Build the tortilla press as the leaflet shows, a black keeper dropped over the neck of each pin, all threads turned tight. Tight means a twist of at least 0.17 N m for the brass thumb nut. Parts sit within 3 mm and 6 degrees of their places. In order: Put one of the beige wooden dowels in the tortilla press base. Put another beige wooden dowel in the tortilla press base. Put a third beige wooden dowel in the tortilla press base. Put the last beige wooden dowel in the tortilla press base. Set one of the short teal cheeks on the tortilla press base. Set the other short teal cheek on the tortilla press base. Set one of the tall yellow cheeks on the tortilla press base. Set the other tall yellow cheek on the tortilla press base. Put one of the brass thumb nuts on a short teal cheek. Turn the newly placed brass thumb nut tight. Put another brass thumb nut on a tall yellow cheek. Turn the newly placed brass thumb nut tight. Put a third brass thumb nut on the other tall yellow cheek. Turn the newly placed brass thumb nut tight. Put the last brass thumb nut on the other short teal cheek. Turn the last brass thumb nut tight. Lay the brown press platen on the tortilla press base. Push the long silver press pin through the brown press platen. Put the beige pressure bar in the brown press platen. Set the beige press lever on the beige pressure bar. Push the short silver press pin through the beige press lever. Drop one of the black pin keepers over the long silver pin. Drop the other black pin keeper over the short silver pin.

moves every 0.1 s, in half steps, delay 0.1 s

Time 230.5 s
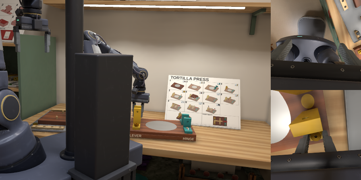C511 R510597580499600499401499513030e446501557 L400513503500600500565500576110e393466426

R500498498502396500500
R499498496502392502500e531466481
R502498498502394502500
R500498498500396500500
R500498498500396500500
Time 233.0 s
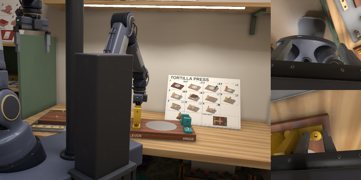C511 R510597580499600499515501599030e487478536 L400513504500600500565500576110e393465426

R500498498500500500470
hold
hold
hold
hold
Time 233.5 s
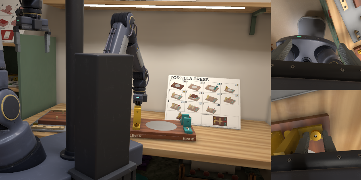C511 R510597580499600499515501599025e487478536 L400513504500600500565500576110e393465426

hold
R500498498502508500500
R500498498500544500500e487500505
R500498498500582500500
R500498498500602500500
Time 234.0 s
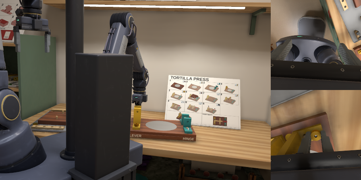C511 R510597580499600499535501594022e486478536 L400513503500600500565500576110e393465426

R500498498500606500500
R500498498498606500500
R502498498498608500500
R502498498498604500500e472506514
R502498498498608500500
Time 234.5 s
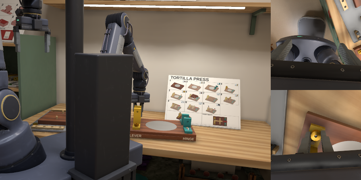C511 R510597580499600500597501523022e481479538 L400513503500600500565500576110e393465426

R502498498498606500500
R502498498498608498500
R502498498498606498500
R502498498500604498500
R502498498500606498500e459514521
